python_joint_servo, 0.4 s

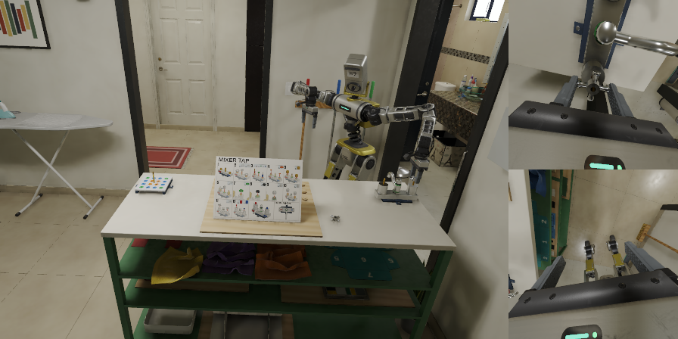R joints 108 13 -86 90 107 -97 79, 404 7 263, 0 0 -100, 0 -100 0, 110. L joints 54 122 -79 87 110 -72 -63, 148 664 130, 0 0 -100, -45 -89 0, 55. Torso joints 443. Base. Camera 1630 1687 927, -40 -80 -44, -90 44 3
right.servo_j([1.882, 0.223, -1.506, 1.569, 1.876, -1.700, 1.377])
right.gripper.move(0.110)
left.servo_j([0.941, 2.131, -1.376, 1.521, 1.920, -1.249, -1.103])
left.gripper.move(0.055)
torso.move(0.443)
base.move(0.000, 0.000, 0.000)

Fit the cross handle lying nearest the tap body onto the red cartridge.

left.servo_j([0.949, 2.099, -1.447, 1.516, 1.913, -1.181, -1.100])
left.gripper.move(0.047)
